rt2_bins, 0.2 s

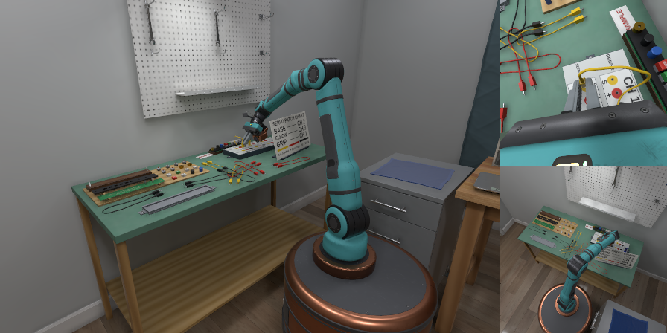R 744 -66 825, 6 66 -75, 100 -9 0, 10. Base. Camera -418 1000 1252, 68 -65 -34, -70 -72 -2

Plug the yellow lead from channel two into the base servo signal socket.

0 128 128 125 127 129 128 255 128 128 128
